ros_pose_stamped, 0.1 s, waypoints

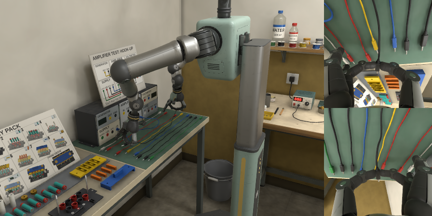R 439 -268 69, 14 -22 -97, 96 27 8, 5, tips 0 -13 128, 23 84 142, 0 10 130, -23 79 144. L 466 272 59, 20 17 -97, -91 39 -12, 5, tips 0 12 128, 23 -83 142, 0 -11 130, -23 -79 145. Base. Camera -407 1434 815, 46 -81 -36, -88 -48 -3
right_pose: {position: {x: 0.4391, y: -0.2676, z: 0.0690}, orientation: {x: 0.601, y: 0.789, z: -0.043, w: 0.123}}
right_gripper: {position: 0.0054}
right_thumb: {thumb_x: 0.0000, thumb_y: -0.0128, thumb_z: 0.1284}
right_index: {index_x: 0.0230, index_y: 0.0837, index_z: 0.1421}
right_middle: {middle_x: 0.0000, middle_y: 0.0103, middle_z: 0.1301}
right_ring: {ring_x: -0.0230, ring_y: 0.0792, ring_z: 0.1443}
left_pose: {position: {x: 0.4660, y: 0.2721, z: 0.0594}, orientation: {x: -0.551, y: 0.825, z: 0.014, w: 0.129}}
left_gripper: {position: 0.0055}
left_thumb: {thumb_x: 0.0000, thumb_y: 0.0121, thumb_z: 0.1278}
left_index: {index_x: 0.0230, index_y: -0.0829, index_z: 0.1423}
left_middle: {middle_x: 0.0000, middle_y: -0.0111, middle_z: 0.1301}
left_ring: {ring_x: -0.0230, ring_y: -0.0787, ring_z: 0.1446}
base: {forward: 0.0000, left: 0.0000, turn_left: 0.000}

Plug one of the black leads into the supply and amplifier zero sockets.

right_pose: {position: {x: 0.4867, y: -0.1703, z: 0.0784}, orientation: {x: 0.363, y: 0.923, z: -0.021, w: 0.128}}
right_gripper: {position: 0.0000}
right_thumb: {thumb_x: 0.0000, thumb_y: 0.0032, thumb_z: 0.1173}
right_index: {index_x: 0.0230, index_y: 0.0777, index_z: 0.1451}
right_middle: {middle_x: 0.0000, middle_y: -0.0147, middle_z: 0.1110}
right_ring: {ring_x: -0.0230, ring_y: 0.0776, ring_z: 0.1453}
left_pose: {position: {x: 0.5076, y: 0.2200, z: 0.0768}, orientation: {x: -0.333, y: 0.933, z: -0.041, w: 0.127}}
left_gripper: {position: 0.0000}
left_thumb: {thumb_x: 0.0000, thumb_y: -0.0041, thumb_z: 0.1169}
left_index: {index_x: 0.0230, index_y: -0.0779, index_z: 0.1453}
left_middle: {middle_x: 0.0000, middle_y: 0.0138, middle_z: 0.1122}
left_ring: {ring_x: -0.0230, ring_y: -0.0780, ring_z: 0.1446}
base: {forward: 0.0007, left: 0.0000, turn_left: 0.000}
